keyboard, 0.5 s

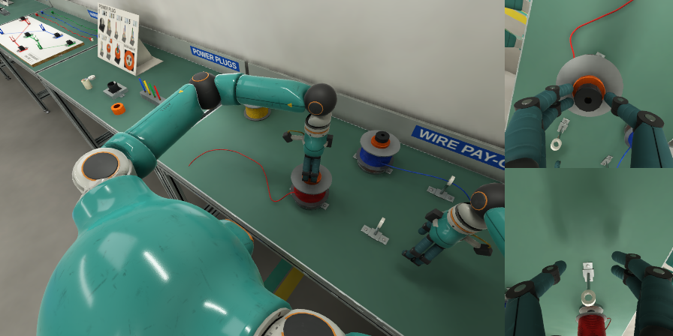R 356 666 297, -17 98 15, -64 0 -77, 66, tips 0 -42 146, 12 41 146, -12 41 147. L 118 605 503, -1 100 -3, 28 3 96, 45, tips 0 31 146, 12 -30 147, -12 -30 146. Base. Camera 744, -7 76 65, 100 9 0

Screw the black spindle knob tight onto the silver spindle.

L> a1 s1 q52 x1
